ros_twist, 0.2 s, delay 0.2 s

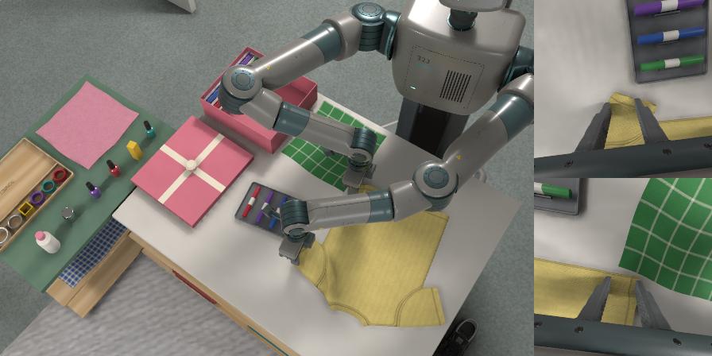R 421 -123 22, 0 0 -100, -100 0 0, 45. L 670 -197 24, 0 0 -100, -100 1 0, 44. Base. Camera 1136 56 1527, -38 -26 -89, -42 90 -8

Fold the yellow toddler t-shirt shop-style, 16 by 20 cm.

right_twist: {linear: {x: -0.001, y: -0.003, z: 0.028}, angular: {x: 0.00, y: 0.00, z: 0.04}}
right_gripper: {position: 0.045}
left_twist: {linear: {x: -0.002, y: -0.007, z: 0.028}, angular: {x: 0.01, y: -0.01, z: 0.07}}
left_gripper: {position: 0.044}
cmd_vel: {linear: {x: 0.000, y: 0.000}, angular: {z: 0.00}}
